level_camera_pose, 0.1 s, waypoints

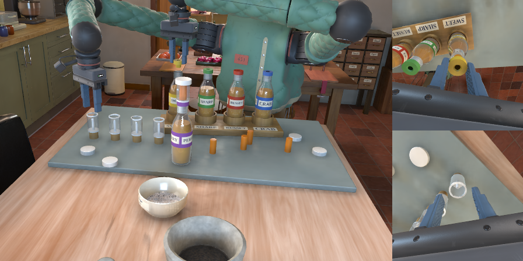R -304 399 1085, 1 100 0, -74 0 67, 51. L -46 274 1213, 0 100 -1, -93 0 38, 31. Base. Camera 1449, 2 40 92, 100 -4 0
R424600521501600500426500567051 L488569553500600499407500538031 B500500500

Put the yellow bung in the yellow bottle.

R424600521500600500426500567051 L488574554500600500408500538021
